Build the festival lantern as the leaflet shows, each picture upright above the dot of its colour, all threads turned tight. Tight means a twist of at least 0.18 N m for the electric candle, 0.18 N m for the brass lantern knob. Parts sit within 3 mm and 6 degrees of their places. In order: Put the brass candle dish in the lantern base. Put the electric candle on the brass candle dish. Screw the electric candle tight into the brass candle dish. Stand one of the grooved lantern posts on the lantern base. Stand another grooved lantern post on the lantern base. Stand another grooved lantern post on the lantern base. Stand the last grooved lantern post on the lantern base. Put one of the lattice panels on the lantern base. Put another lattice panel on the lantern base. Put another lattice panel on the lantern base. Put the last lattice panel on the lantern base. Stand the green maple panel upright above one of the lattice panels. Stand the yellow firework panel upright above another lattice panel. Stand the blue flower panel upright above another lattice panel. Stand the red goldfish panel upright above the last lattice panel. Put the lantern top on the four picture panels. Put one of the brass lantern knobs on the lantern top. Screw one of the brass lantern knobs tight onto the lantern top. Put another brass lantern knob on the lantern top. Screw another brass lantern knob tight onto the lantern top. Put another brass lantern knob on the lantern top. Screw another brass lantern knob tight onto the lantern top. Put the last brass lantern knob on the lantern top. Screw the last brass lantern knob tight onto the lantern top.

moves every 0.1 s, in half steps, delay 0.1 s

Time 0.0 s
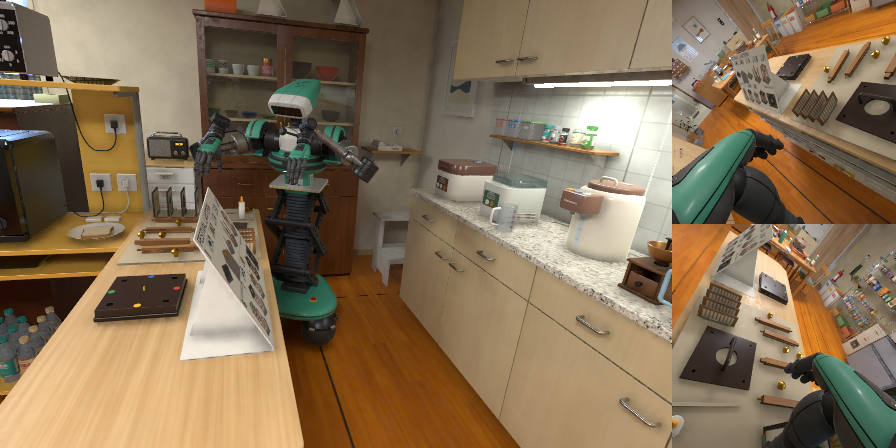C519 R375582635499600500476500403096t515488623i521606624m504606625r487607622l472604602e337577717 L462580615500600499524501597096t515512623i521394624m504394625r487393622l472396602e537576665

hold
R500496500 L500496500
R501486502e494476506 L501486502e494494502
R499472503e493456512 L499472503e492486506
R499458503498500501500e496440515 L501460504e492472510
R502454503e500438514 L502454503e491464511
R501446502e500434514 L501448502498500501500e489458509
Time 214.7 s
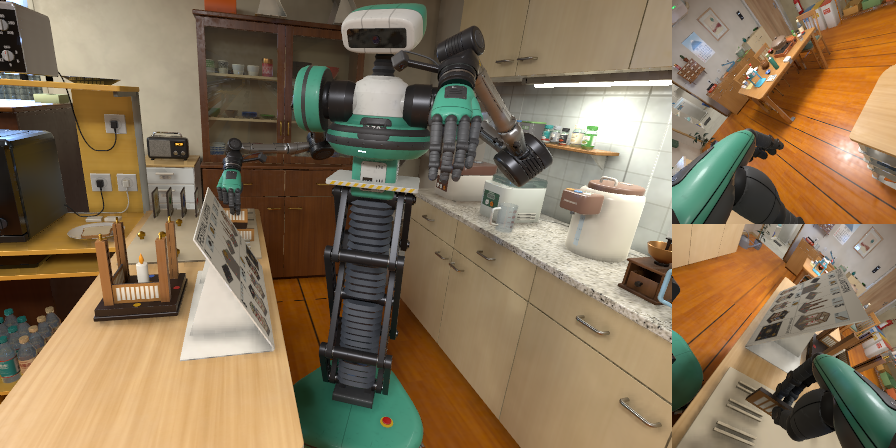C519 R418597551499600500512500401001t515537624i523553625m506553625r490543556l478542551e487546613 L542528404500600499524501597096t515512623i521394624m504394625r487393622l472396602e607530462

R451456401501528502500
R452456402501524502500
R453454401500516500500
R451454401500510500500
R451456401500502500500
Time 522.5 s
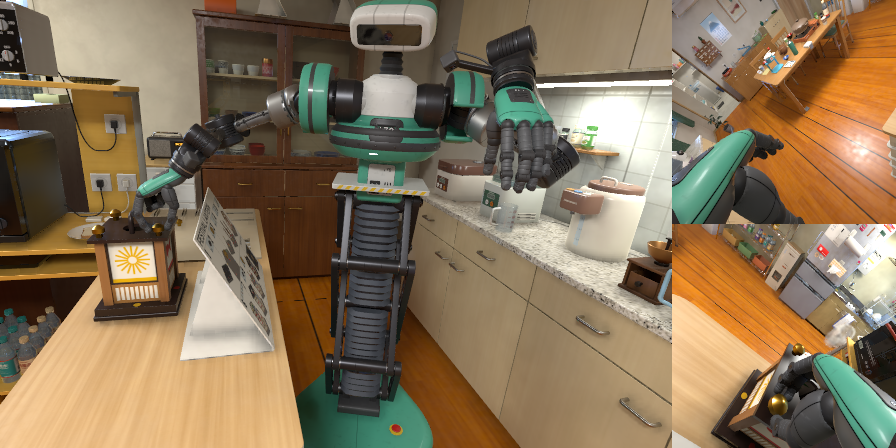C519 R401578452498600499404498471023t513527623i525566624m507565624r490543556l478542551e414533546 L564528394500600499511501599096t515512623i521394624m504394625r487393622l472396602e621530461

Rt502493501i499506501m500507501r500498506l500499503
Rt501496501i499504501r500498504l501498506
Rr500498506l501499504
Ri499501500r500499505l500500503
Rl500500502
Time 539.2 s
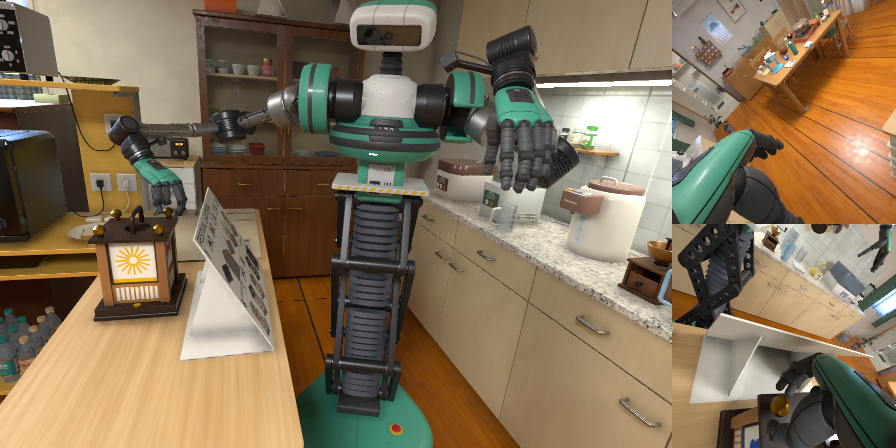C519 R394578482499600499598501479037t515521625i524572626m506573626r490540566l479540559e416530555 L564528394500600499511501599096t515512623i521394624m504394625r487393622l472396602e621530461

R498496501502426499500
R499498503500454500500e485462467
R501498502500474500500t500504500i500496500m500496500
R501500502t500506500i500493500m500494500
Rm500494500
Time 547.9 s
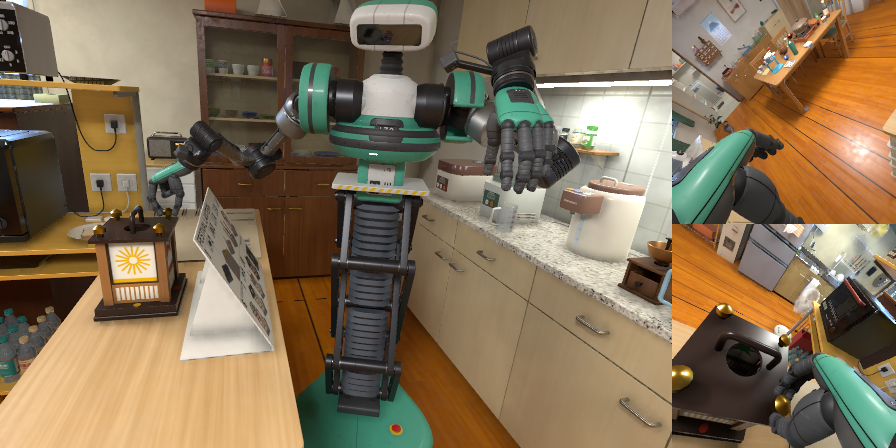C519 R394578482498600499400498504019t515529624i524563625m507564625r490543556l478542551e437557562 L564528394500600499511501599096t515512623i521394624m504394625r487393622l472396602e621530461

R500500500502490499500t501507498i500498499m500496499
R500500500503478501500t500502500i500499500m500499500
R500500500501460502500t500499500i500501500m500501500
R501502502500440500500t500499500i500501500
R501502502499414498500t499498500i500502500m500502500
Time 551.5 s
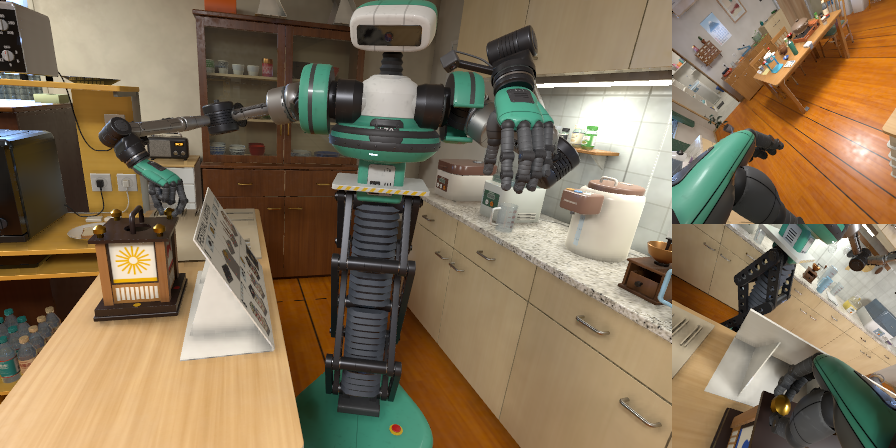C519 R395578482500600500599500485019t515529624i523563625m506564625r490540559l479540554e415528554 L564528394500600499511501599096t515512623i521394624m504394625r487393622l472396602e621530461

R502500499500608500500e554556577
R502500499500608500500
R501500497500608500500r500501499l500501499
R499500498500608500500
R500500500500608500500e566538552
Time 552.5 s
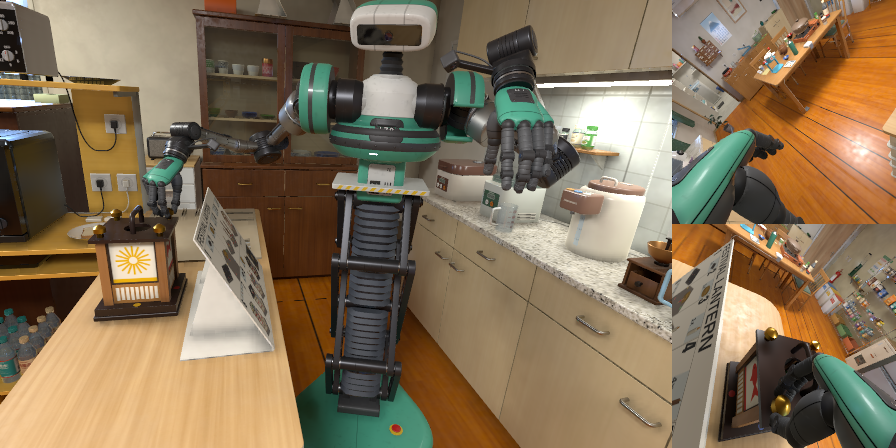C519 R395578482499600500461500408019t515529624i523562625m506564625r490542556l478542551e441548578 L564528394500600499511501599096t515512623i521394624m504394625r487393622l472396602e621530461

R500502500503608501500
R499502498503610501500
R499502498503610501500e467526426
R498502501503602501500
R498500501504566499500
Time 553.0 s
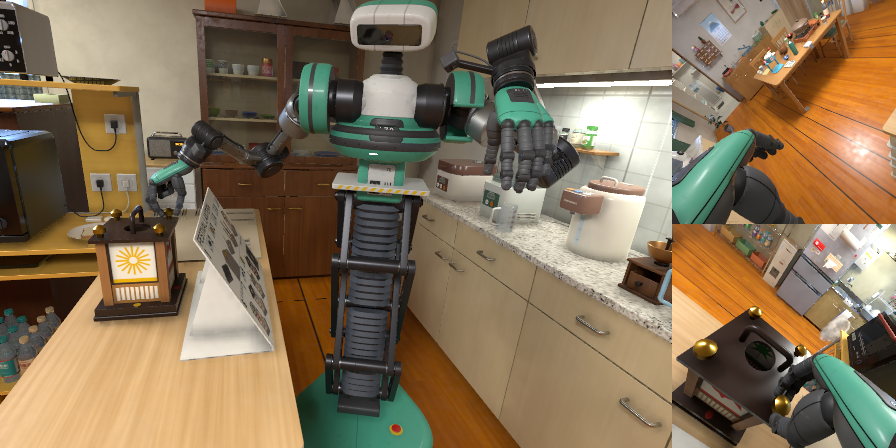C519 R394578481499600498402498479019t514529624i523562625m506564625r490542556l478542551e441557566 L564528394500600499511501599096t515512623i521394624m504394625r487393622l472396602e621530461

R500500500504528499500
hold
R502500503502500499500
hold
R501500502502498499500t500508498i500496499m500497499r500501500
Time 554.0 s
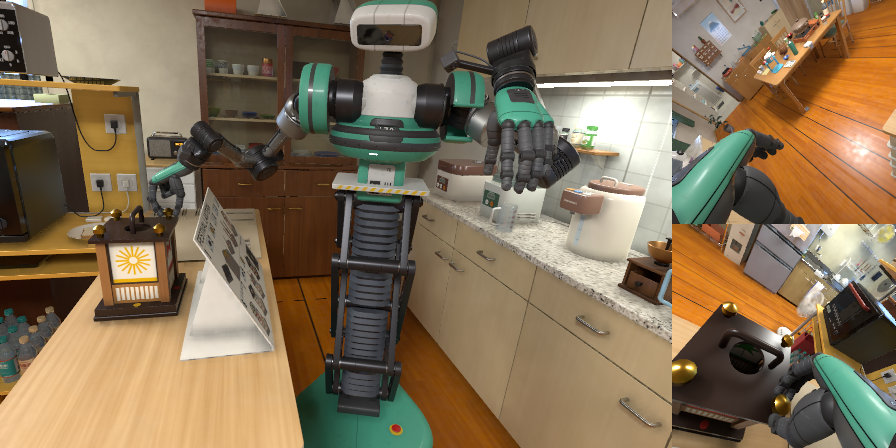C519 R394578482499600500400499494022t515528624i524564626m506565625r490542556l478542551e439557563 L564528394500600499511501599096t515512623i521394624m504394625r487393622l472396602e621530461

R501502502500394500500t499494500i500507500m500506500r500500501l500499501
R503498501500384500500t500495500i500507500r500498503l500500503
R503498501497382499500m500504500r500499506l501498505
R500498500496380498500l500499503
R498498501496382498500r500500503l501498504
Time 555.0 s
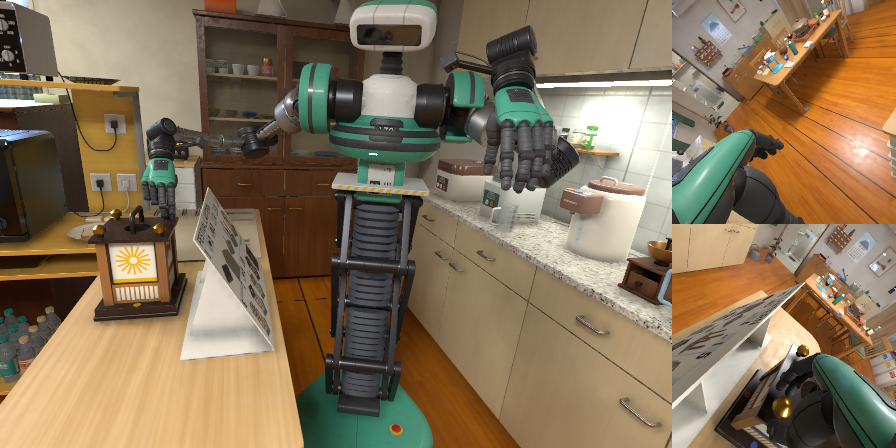C519 R395579482498600500542501409036t515521624i524572626m506572625r490540564l479539559e429542570 L564528394500600499511501599096t515512623i521394624m504394625r487393622l472396602e621530461

R498496501501382497500e429434422
R498498501502382499500
R498498501502386499500e448422422
R498496501500404500500
R499496503502426499500
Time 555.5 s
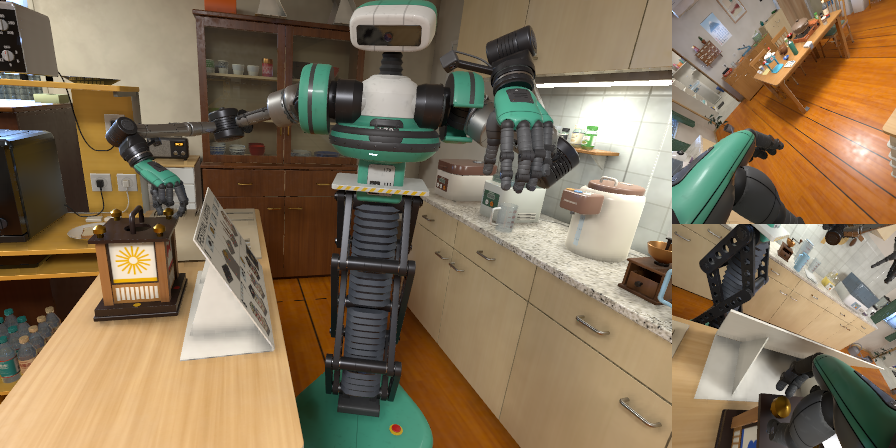C519 R395579482499600500599501490036t515521624i524572626m506572625r490540566l479539560e413526551 L564528394500600499511501599096t515512623i521394624m504394625r487393622l472396602e621530461

R501498502502452499500
R500498500500474500500t500503500i500496500m501498501
R500500500500490500500t500505500i500494500m501492501
Rt500505500i500494500m500495500
Rt500505500i500494500m500494500
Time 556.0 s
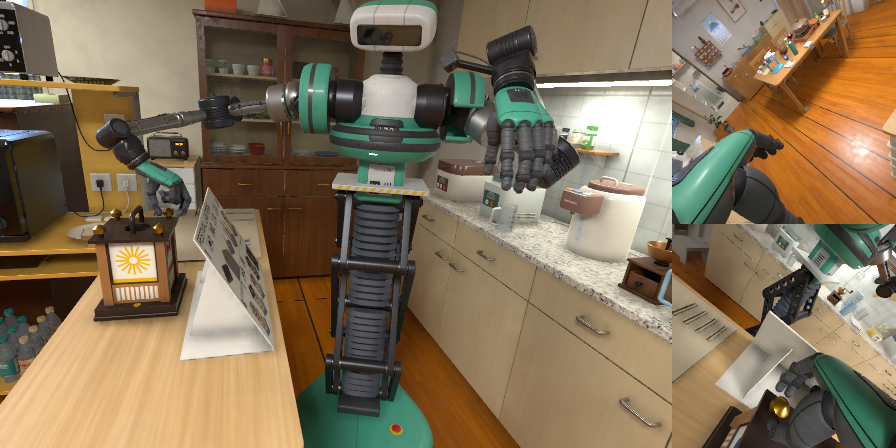C519 R395579482499600500596501529030t515524624i524569626m507570626r490540566l479539560e410518543 L564528394500600499511501599096t515512623i521394624m504394625r487393622l472396602e621530461

Rt500503499i500498499m500499499
Rt501507499i500497499m500497499r500500498l500501498
Rt501510497i499497498m500496498r500500497l501500497
Rt501512497i499495499m500494498l501500497
R501498502500502500500r500500497l501501497
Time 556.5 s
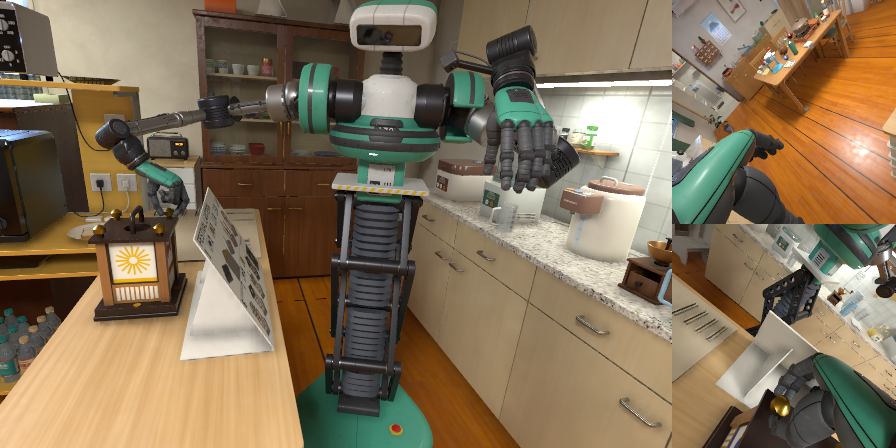C519 R395579482499600501596501529020t515528624i523563625m506564625r490540564l479539557e410518543 L564528394500600499511501599096t515512623i521394624m504394625r487393622l472396602e621530461

R501498502500514500500r500500497l501500497
R503498501500530500500l500500498
R503500501500562500500r500500497l500500498e518542541
R502500499498590501500l500500498
R500500500498606501500
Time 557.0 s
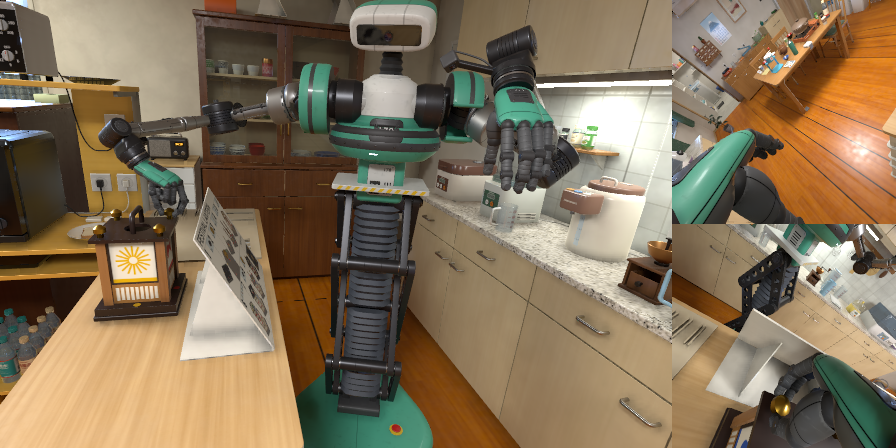C519 R395579482499600501600501498019t515528624i523563625m507563625r490540560l479540554e411523547 L564528394500600500511500599096t515512623i521394624m504394625r487393622l472396602e621530461

R500500500500608500500r500501498l500501498e551562576
R500498500500608500500
R502498499500608500500
R502500499500608500500r500501499l500501499e564538570
R502500499500608500500
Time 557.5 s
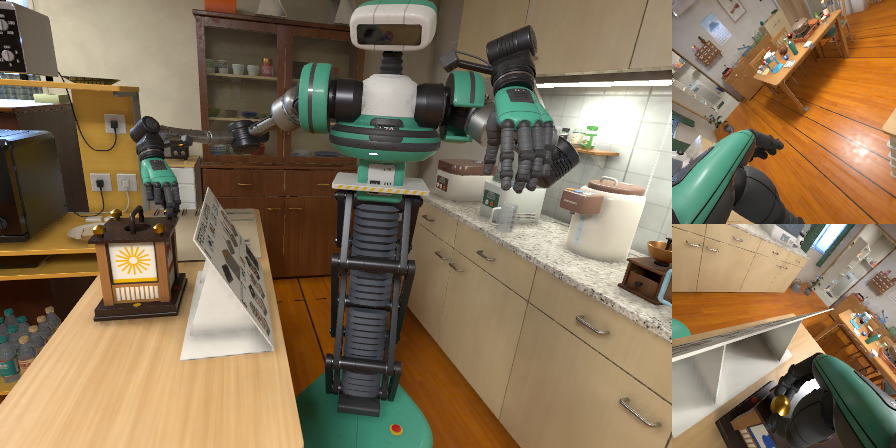C519 R395578482499600500556501417019t515528624i523563625m507563625r490541557l478541552e425538566 L564528394500600499511501599096t515512623i521394624m504394625r487393622l472396602e621530461

R500500500500608500500
R502500499500608500500r499501499e561536537
R501502497500608500500e558548514
R501502497500608500500
R502502499501608502500e534544482
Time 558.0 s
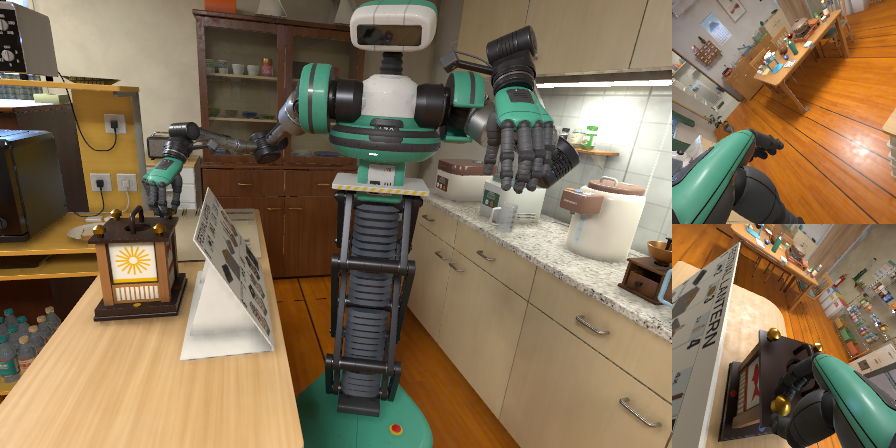C519 R395578482499600500465499406019t514529624i523563625m507563625r490542556l478541551e440547577 L564528394500600499511501599096t515512623i521394624m504394625r487393622l472396602e621530461

R502502499503608501500
R501502497503608501500
R501502497503608501500e475526437
R500500500503610501500e463518426
R500500500503602501500t503510498m499495498r500501500
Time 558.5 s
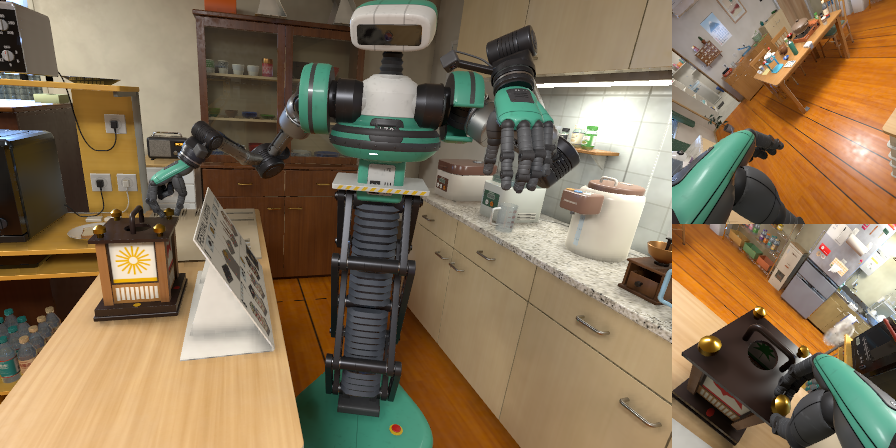C519 R394578482499600499403498475019t514529624i523563625m507564625r490542556l478541551e443557568 L564528394500600499511501599096t515512623i521394624m504394625r487393622l472396602e621530461

R500500500503566501500
R500500500504528499500
hold
hold
hold
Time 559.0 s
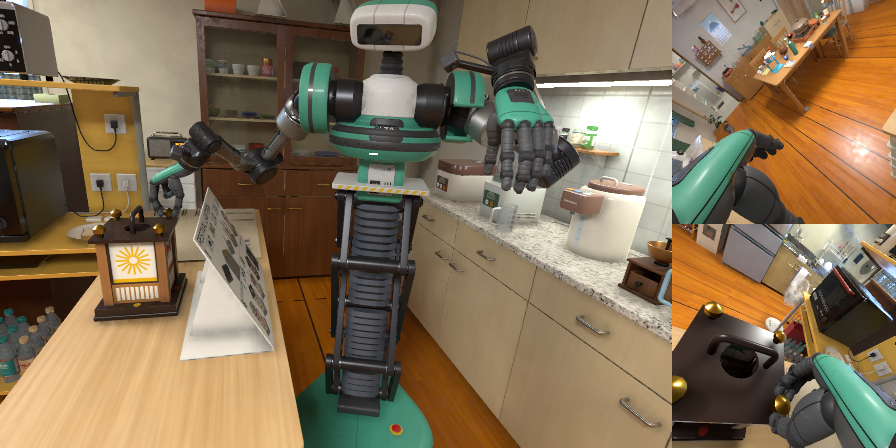C519 R394578482498600500401498515019t515529624i523563625m506564625r490543556l478541551e439560557 L564528394500600499511501599096t515512623i521394624m504394625r487393622l472396602e621530461

hold
hold
R503502501
hold
hold
hold
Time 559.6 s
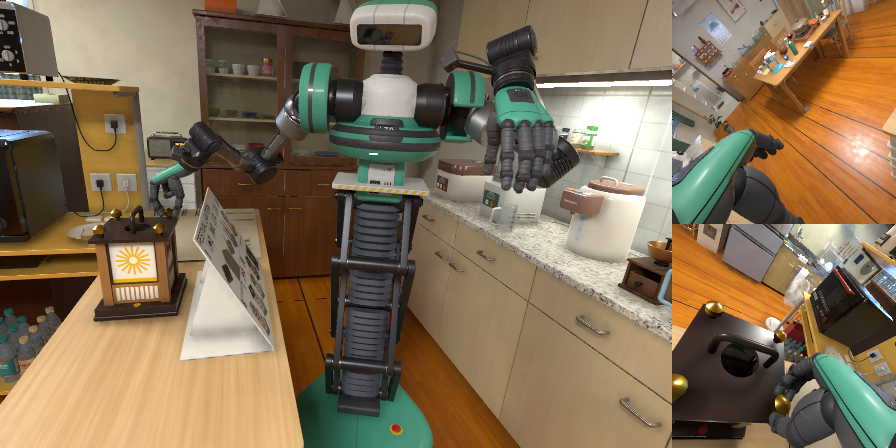C519 R394578482498600500401498514019t515529624i523563625m506564625r490543556l478541551e439560557 L564528394500600499511501599096t515512623i521394624m504394625r487393622l472396602e621530461

R500502500500490500500t500504499i500497499m500497499
R500502500500478500500t499500500i500499500m500499500
R500502500500460500500t500499500i500501500m500501500
R502500499500440500500t500499500i500502500m500502500e512480557
R502500499499414498500t500498500i500503500m500503500
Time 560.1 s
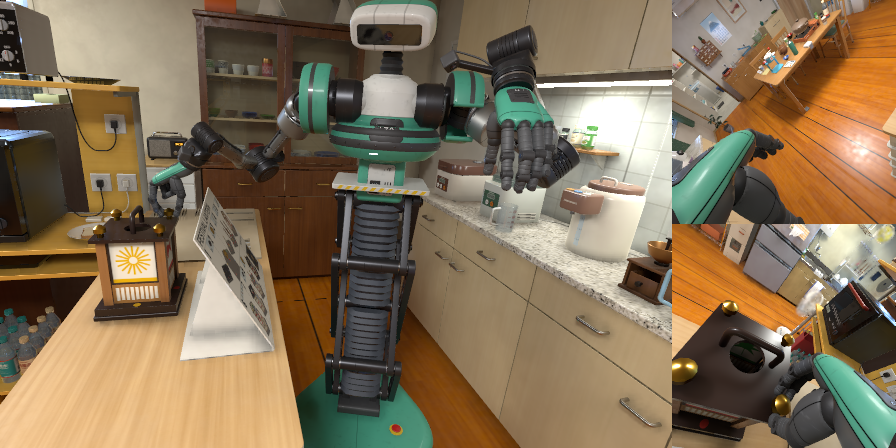C519 R394578482498600500400498494022t515528624i524564625m506565625r490543556l478541551e440559561 L564528394500600499511501599096t515512623i521394624m504394625r487393622l472396602e621530461

R500500500499394498500t500497500i500503500m500503500
R501498502497384499500t500494500i500506500m500506500r500499502l500500502
R501496502497382499500r501497504l500499503
R500498500497382499500i500504500r500498506l501498506
R497498499497382499500r500499503
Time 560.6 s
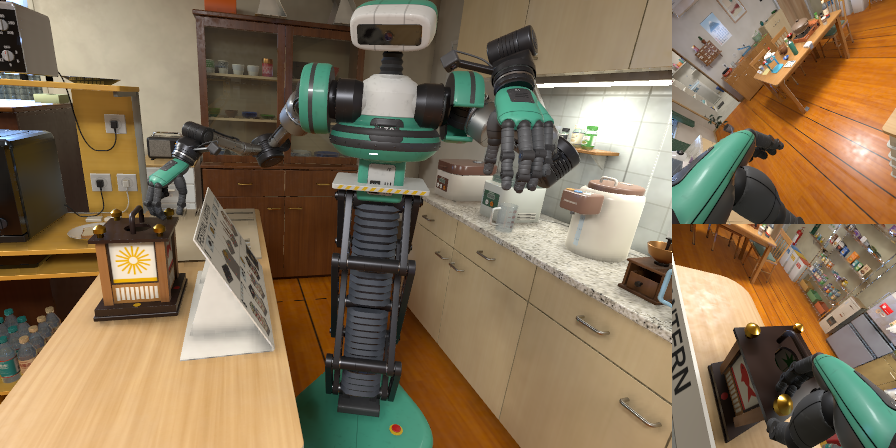C519 R396579481499600501447501415034t515522624i524571625m506571625r490541559l478541553e442550577 L564527394500600499511501599096t515512623i521394624m504394625r487393622l472396602e621530461

R498498501497382499500r500500502l500500503
R500496500497382499500r500500502l500500502
R500496500497382499500
R500496500498380497500r500500502
R500498500501380497500r500500502l500500501
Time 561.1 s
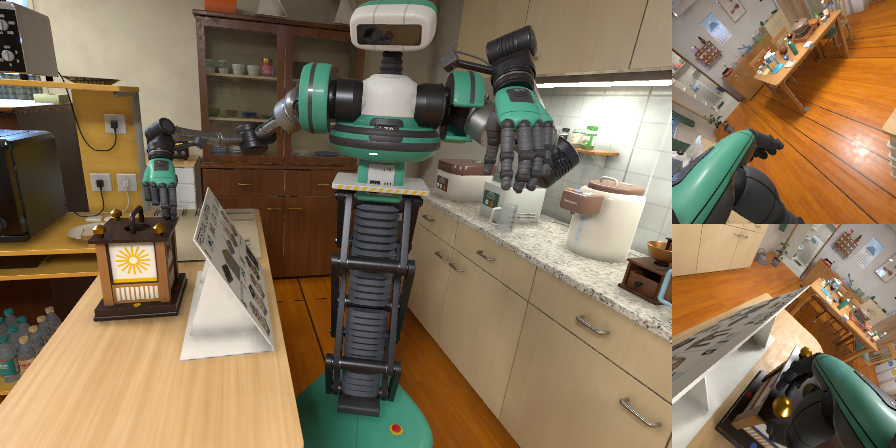C519 R395579482498600500546501411036t515521624i524572625m506572625r490540564l478540558e430540572 L564528394500600499511501599096t515512623i521394624m504394625r487393622l472396602e621530461

R499498498499382498500r500500502e429442420
R498498501500382500500
R498496501502386499500r500500501
R498496501502404499500l501499501
R498496501502426499500
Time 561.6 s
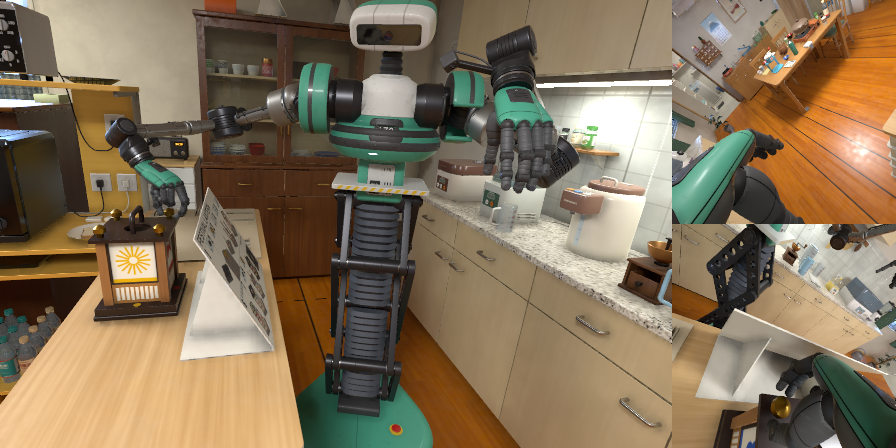C519 R395579482499600500600501493036t515521624i524572625m506572625r490540566l478540559e414527552 L564528394500600499511501599096t515512623i521394624m504394625r487393622l472396602e621530461

R499498503500452500500
R499498503500474500500t500503500i500498500m500498500e491474482
R501500502500490500500t500505500i500495500m500496500
R500498500m500496500
Rt500504500i500495500m500496500
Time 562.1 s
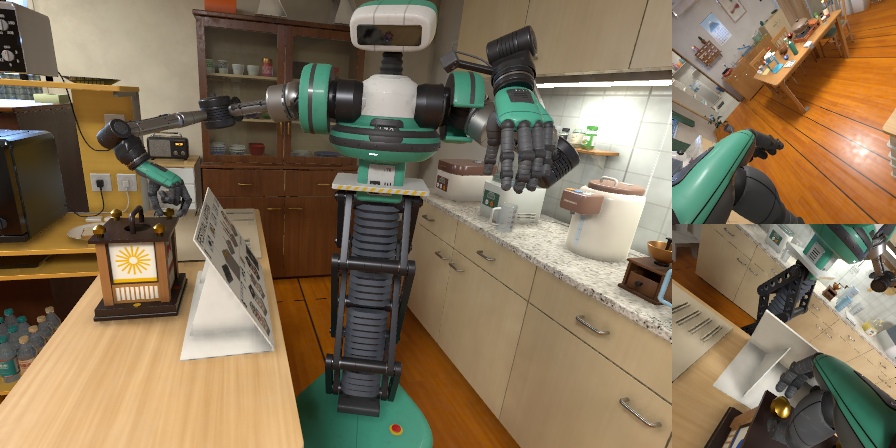C519 R395579482499600500597501524028t515525624i524568625m506569625r490540566l479539560e410519544 L564528394500600499511501599096t515512623i521394624m504394625r487393622l472396602e621530461

Rt500499500i500495500m500496500
Rm500496500
Rt500502500i500500499m501500500
Rt500508498i500499499m500499499r500500499l500501498
Rt500512498i499497499m500497499r500500497l501500497
Rt500512497i499496499l501500497
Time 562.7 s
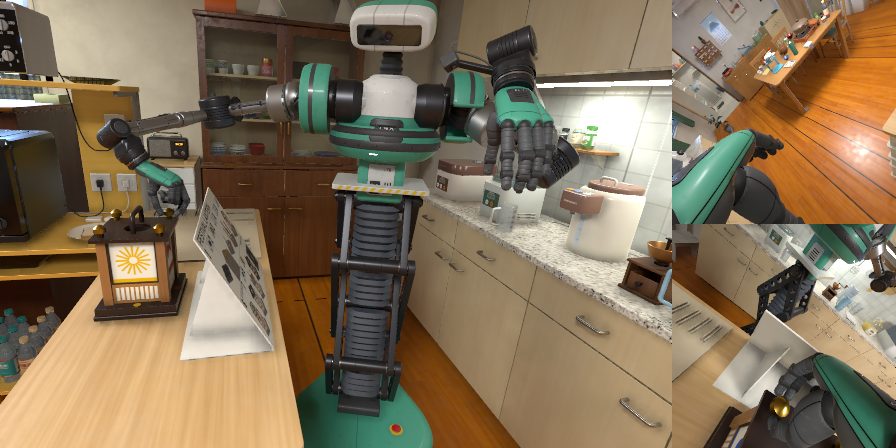C519 R395579482499600500597501524022t515527624i524564624m506565624r490540565l479539559e410519544 L564528394500600499511501599096t515512623i521394624m504394625r487393622l472396602e621530461

Rt501510498m500497499r500500497l501500497
Rt501510498i500495499m500496499r500500497
R503500501500502500500r500500497l500500498
R503500501500514500500r500500497l500500498
R501500502500530500500i499496499m500497499r500500497l500500498
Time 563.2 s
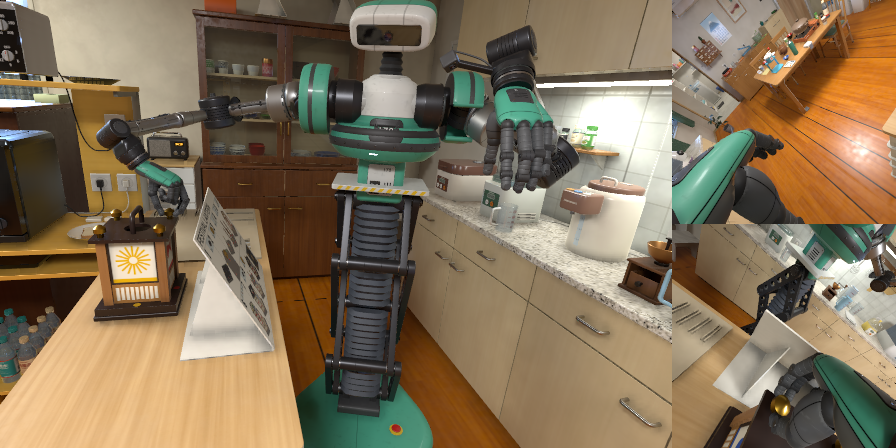C519 R395579482499600500597501523019t515528624i524562625m506563625r490540561l479539555e410519544 L564528394500600499511501599096t515512623i521394624m504394625r487393622l472396602e621530461

R502500499500564500500
R502500499500596500500r500501498l500501498
R502500499500614500500e549568580
R500500500500616500500
R502500499500616500500r499501499l500501499
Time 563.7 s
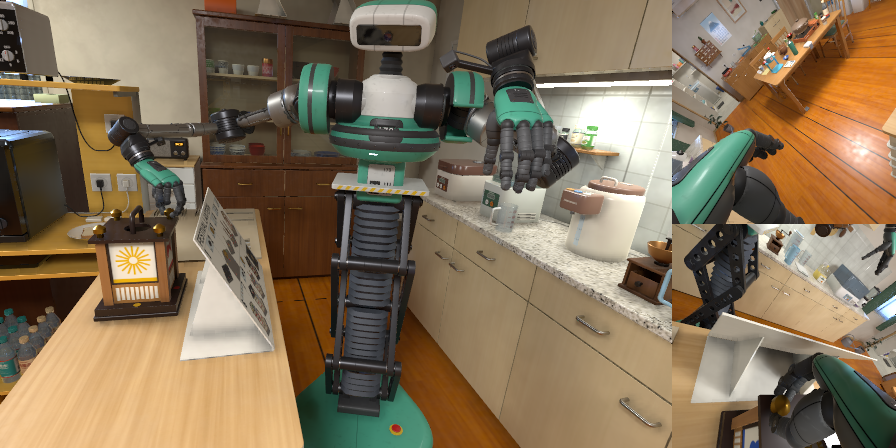C519 R395579482499600500593501462019t515528624i523562625m506563625r491541558l479540552e417531557 L564528394500600499511501599096t515512623i521394624m504394625r487393622l472396602e621530461

R502502499500616500500e568546580
R502502499498616501500
R502502499498616501500t502511497r500501499l500501499e574548554
R501502497500616500500e573550538
R501502497500616500500
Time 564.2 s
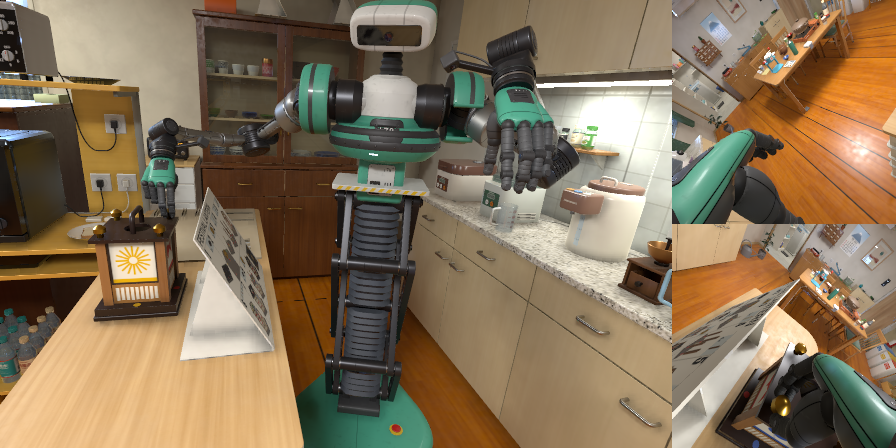C519 R395579482499600500516500401019t514529624i523562625m506564625r490542557l478541551e433543575 L564528394500600499511501599096t515512623i521394624m504394625r487393622l472396602e621530460

R501502497501616502500e546534508
R501502497501616502500
R499502498501616502500t503510498r500501500
R499502498501616502500
R499502498501618502500e473530431
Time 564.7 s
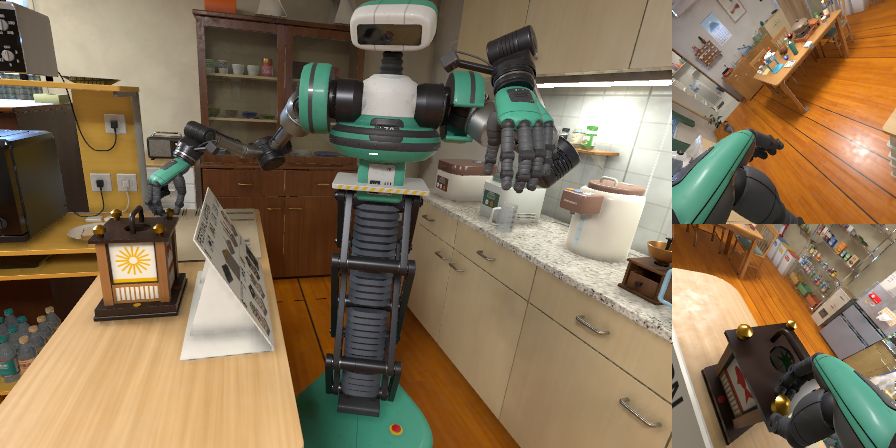C519 R395578482499600499418499443019t515529624i523563625m506564625r490543556l478542550e444555571 L564528394500600499511501599096t515512623i521394624m504394625r487393622l472396602e621530461

R499502498503610501500
R500500500503572501500
R500500500
hold
hold
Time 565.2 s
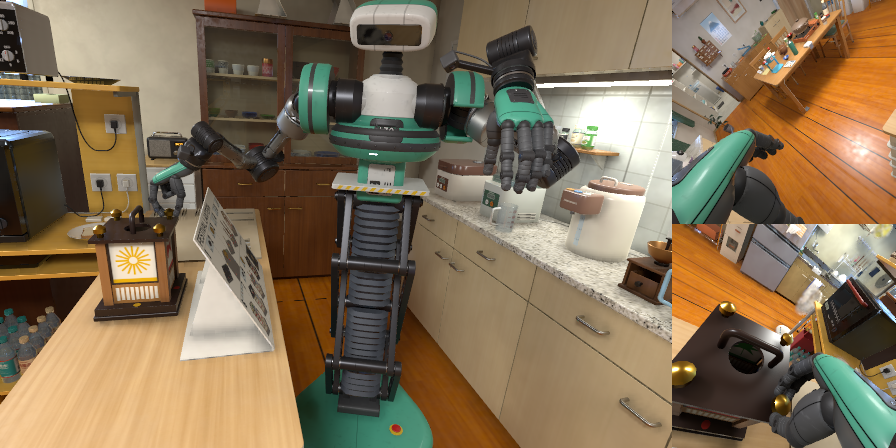C519 R394578482499600499400499502019t515529624i523563625m506564625r490543556l478542550e440559561 L564528394500600499511501599096t515512623i521394624m504394625r487393622l472396602e621530461

R500502500501492502500t502507498i500496499m500497499
R500502500501480502500t500502500i500499500m500499500
R500502500500458500500t499499500i500501500m500501500e507484539
R502502499500438500500t499499500m500502500
R502502499500414500500t499498500i500502500m500502500
